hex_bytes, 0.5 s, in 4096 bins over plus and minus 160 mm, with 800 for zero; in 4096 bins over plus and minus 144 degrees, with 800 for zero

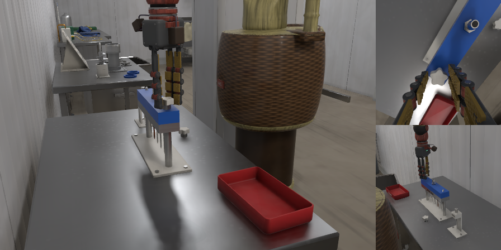R -55 203 801, 0 100 0, 61 0 79, 42. Camera 389, -1 32 95, 100 2 0

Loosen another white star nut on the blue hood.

7FF7FC7FD8027FEB54AF4
